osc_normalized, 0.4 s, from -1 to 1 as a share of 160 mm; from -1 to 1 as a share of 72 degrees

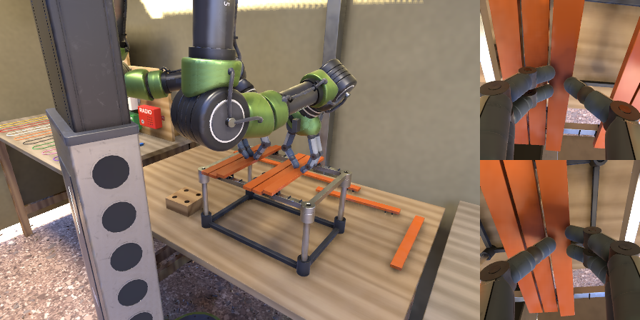R 351 -134 222, 0 -1 -100, 27 -96 0, 10, tips 0 -13 144, 12 14 146, -12 14 146. L 297 3 223, 0 0 -100, 26 -97 0, 10, tips 0 13 144, 12 -14 146, -12 -14 146. Base. Camera -231 -671 557, 54 75 -38, 81 -59 -1

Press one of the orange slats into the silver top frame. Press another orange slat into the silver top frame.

[-0.007, 0.001, -0.108, 0.000, 0.000, 0.000, 1.00, 0.000, 0.000, 0.000, 0.000, 0.000, 0.000, 0.000, 0.000, 0.000, -0.009, 0.001, -0.095, 0.000, 0.000, 0.000, 1.00, 0.000, 0.000, 0.000, 0.000, 0.000, 0.000, 0.000, 0.000, 0.000, 0.000, 0.000, 0.000]
